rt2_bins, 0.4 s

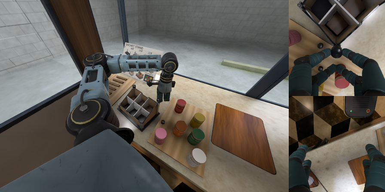R 342 -329 334, 0 0 -100, 0 100 0, 112, tips 19 -66 131, 19 66 131, -19 66 131, -19 -66 131. L 401 322 156, -1 1 -100, 55 83 0, 18, tips 19 16 130, 19 -18 130, -19 -7 128, -19 5 128. Base. Head 55 45. Camera 99 67 563, 40 58 -71, 82 -57 0

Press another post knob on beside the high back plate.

0 128 128 128 128 128 128 0 128 128 128 128 128 128 128 128 128 128 128 128 128 128 117 128 128 128 249 128 122 124 128 135 122 128 136 121 128 120 121 128 128 128 128 128
